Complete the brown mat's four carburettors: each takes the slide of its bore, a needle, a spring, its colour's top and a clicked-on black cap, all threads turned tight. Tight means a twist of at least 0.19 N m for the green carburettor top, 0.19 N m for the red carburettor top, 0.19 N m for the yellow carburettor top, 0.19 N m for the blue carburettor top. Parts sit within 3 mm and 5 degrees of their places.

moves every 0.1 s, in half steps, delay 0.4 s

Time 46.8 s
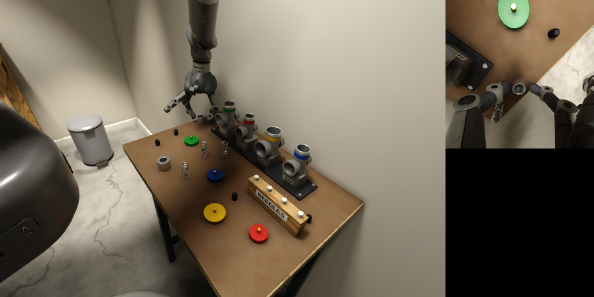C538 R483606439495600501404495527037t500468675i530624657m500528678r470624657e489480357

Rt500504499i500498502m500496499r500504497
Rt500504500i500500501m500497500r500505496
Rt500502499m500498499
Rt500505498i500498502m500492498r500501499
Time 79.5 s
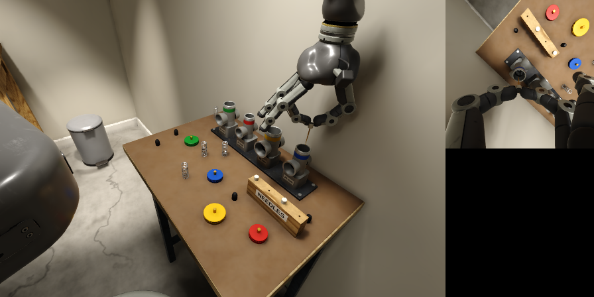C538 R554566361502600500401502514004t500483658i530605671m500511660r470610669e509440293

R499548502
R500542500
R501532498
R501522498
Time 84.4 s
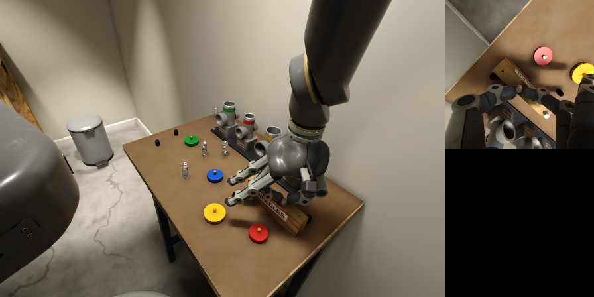C538 R538599332500600500401500514006t500483658i530619662m500512660r470621661e514445286

R500480500i500499501r500497502
R500454500i500498502m500496497r500496503
R500424500i500498501r500498501
R499404504
R495396519i500498501m500496498r500502498
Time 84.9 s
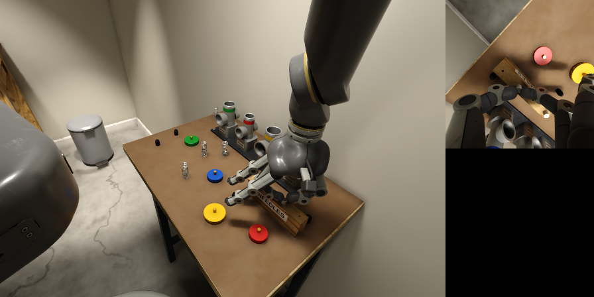C538 R538598332500600500401500514004t500484659i530618663m500511660r470619662e513444285

R490400540i500494504
R486420572500500500500i500493505
R482444597
R479470610
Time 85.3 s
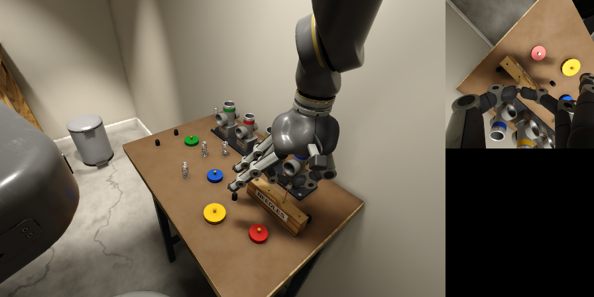C538 R538580332501600500401501514004t500483658i530615665m500511660r470610669e503433280

R477488613
R477496613e517526563
R476496615e516530565
R476496615501500498500e511530571
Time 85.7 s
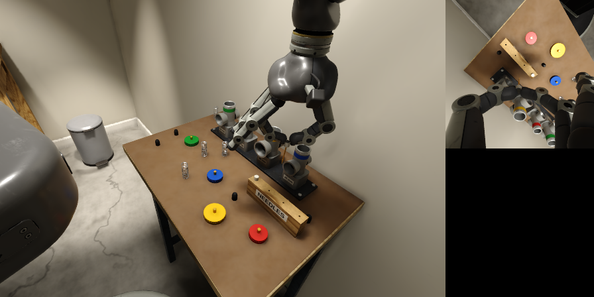C538 R535565346501600500401501514004t500483658i530609669m500511660r470608670e498428284

R477498613e507530573
R478500609e504534571
R479504597e502536567
R486510572501500498500e501530551
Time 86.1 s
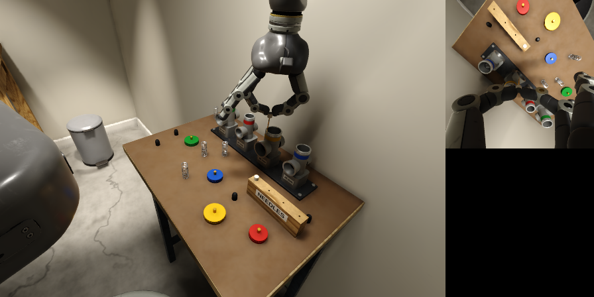C538 R530564371500600500401500514004t500483658i530608670m500511660r470608670e501434299

R491514546
R497510520
hold
hold
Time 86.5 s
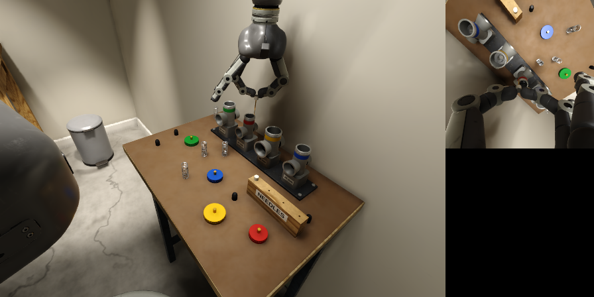C538 R525564394501600499401501514004t500483658i530608670m500511660r470608670e502441315

hold
R498516499
R500534497
R501546498
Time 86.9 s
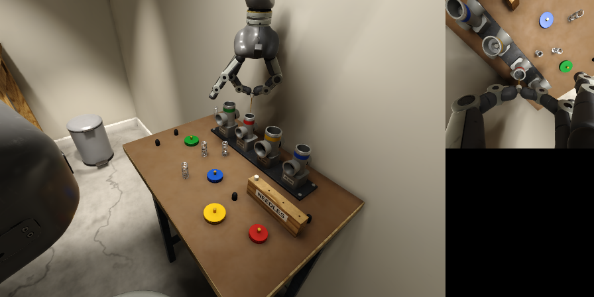C538 R524566401502600500401502514004t500483658i530608670m500511660r470608670e502444320

R500550500502500501500
R499548502
R500542500
R500530500
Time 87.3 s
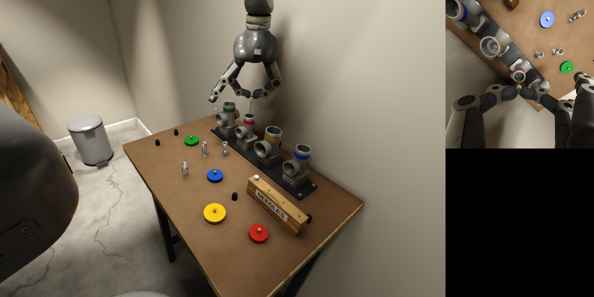C538 R524571400502600500401502514004t500483658i530608670m500511660r470608670e504447321

R500520500
R501510498
hold
hold
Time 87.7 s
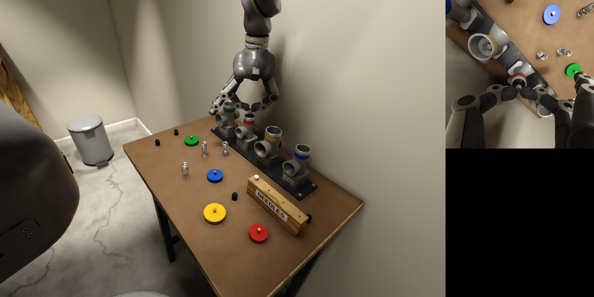C538 R524580401501600500401501514004t500483658i530608670m500511660r470608670e506451323

hold
Rt500501499m500498499r500503498
Rt500501500m500499500r500501500
Rt500498500m500502500
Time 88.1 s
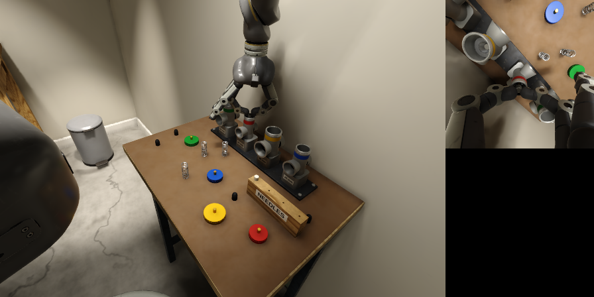C538 R524583400501600501401501514004t500483658i530608670m500511660r470608670e506453324

Rt500497500m500503500
Rt500495500i500501499m500506500
Rt500493500i500509494m500509500r500508494
Rt500495500i500513491m500508500r500512491
Ri500513490r500512491
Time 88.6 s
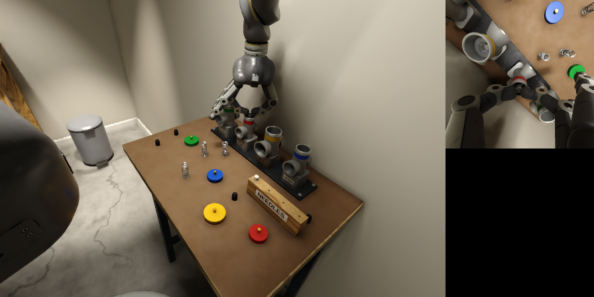C538 R524582400501600501401501514006t500482658i530608670m500512660r470608670e506453324

Rr500509492
Ri500505496r500505495
R500494493i500505496r500503497
R499484479r500503497
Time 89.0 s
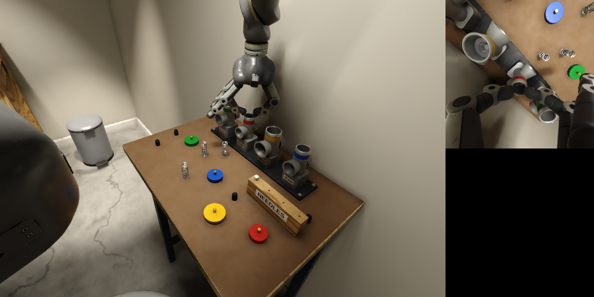C538 R524582400501600501401501514020t500477658i530617663m500520660r470617664e506453324

R501484453i500503497r500503497
R502498421r500503497
R503510400499500502500r500503497
R502518391i500504497r500507494e508474436
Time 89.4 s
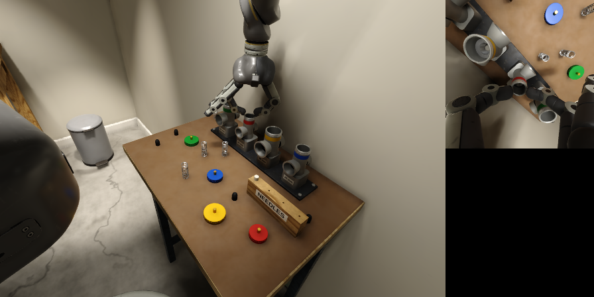C538 R524581398501600500401501514022t500476658i530623659m500521660r470620662e506451322

R501522390e508478436
R501526390i500503497
R500532394499500502500i500501499
R501538406
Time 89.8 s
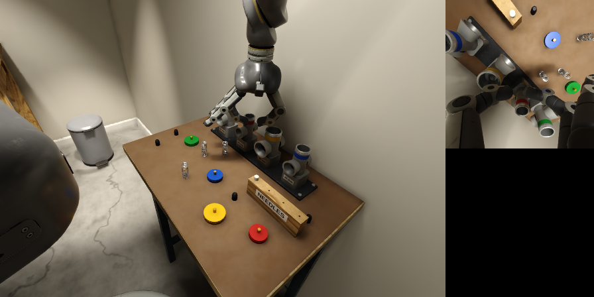C538 R524582381501600500401501514022t500476658i530622660m500521660r470617663e506445313

R502542428
R500542457
R499532482
hold
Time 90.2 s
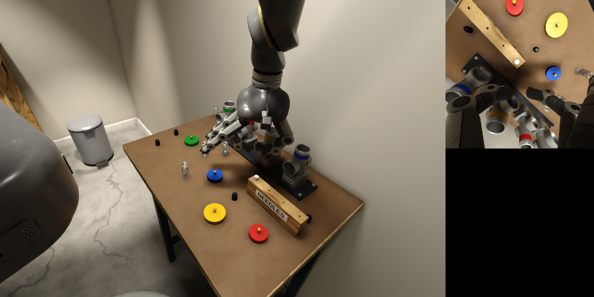C538 R524588358500600500401500514022t500476658i530625656m500521660r470625657e508441301

hold
R500498500
R500500500
R500506500
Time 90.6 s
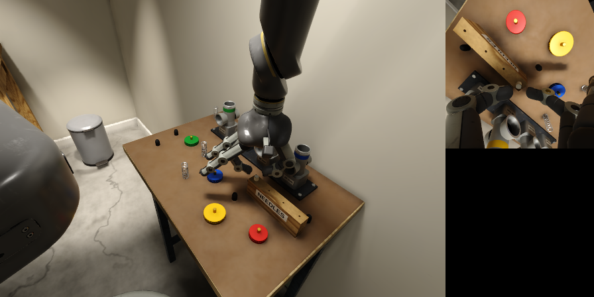C538 R525596350500600500401500514022t500476658i530625657m500521660r470625657e510443299

R500518500
R500520500
hold
hold
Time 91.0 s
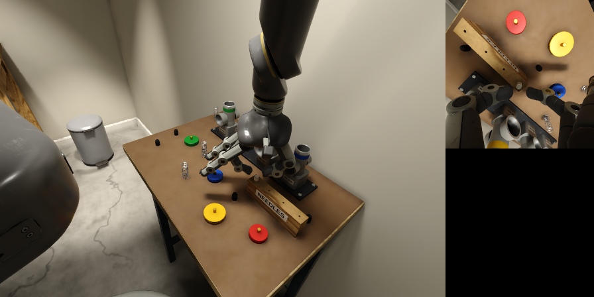C538 R525596350500600500401500514022t500476658i530625657m500521660r470625657e510443299

hold
hold
Rt500505500m500496500
Rm500495500
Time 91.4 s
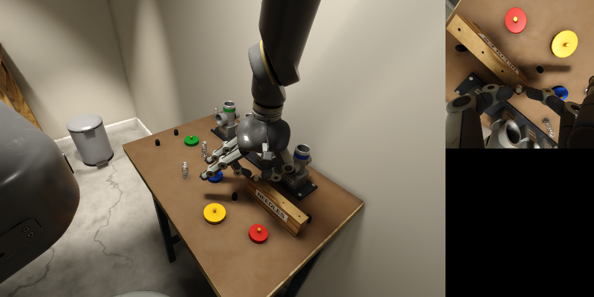C538 R525599350500600500401500513022t500476658i530625657m500521660r470625657e511445300

Rt500505500m500495500
Rt500504500m500495500
Rt500503500m500495500
Rt500503500m500495500
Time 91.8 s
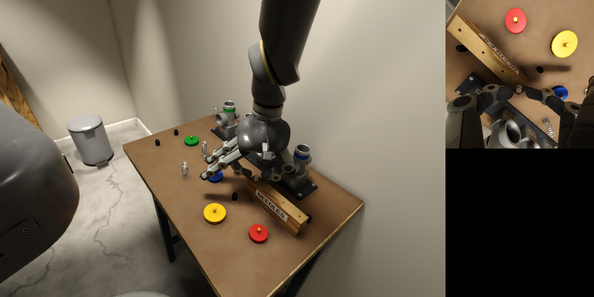C538 R525599350500600500401500514019t500478658i530625657m500520660r470625657e511445300

Rt500504500m500495500
Rt500504500m500495500
Rt500505499m500495500
Rt500501498i500499501m500497498r500499500
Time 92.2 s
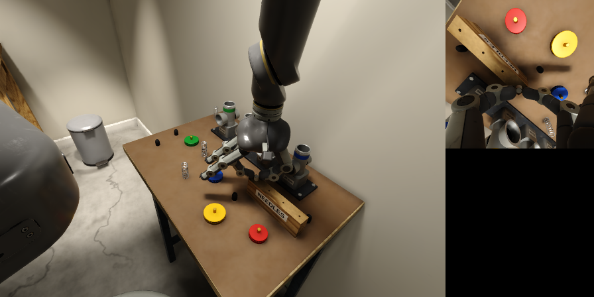C538 R525599350500600500401500514008t500482658i530625657m500514660r470625657e511445300

R500498500t500502498i500493506m500496497r500496503
R500478500r500494505
R500452500t500502498i500493506r500495504
R499424502i500492506r500498502
R497404508i500492506
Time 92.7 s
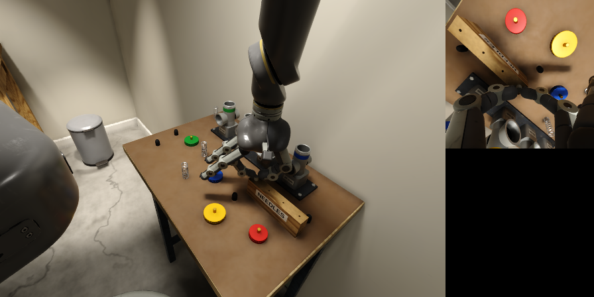C538 R525599350500600500401500514004t500484659i530625657m500511661r470624657e511445300

R492402534
R486414562i500494504r500499500
R482436590
R477456606
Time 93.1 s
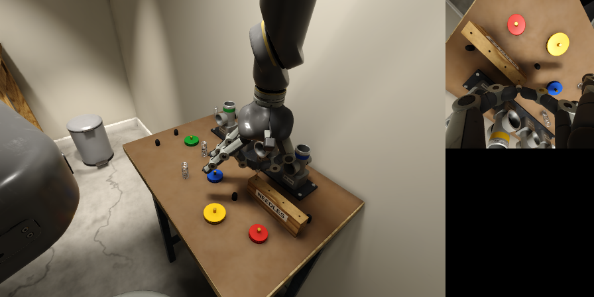C538 R525589350500600500401500514004t500484658i530617664m500511660r470614666e507439296

R474470613500500500500i500497501r500495503e504518558
R474478613r500493504
R477480613i500498501r500493504
R477480613
